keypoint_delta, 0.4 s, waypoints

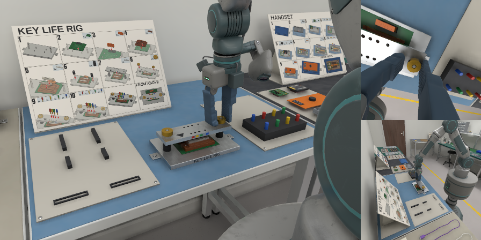R 126 332 675, 7 100 5, 83 -9 55, 34. Base. Camera 396, 1 45 89, 100 -2 0

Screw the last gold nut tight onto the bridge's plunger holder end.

R510478506501500497496501503 B500500500
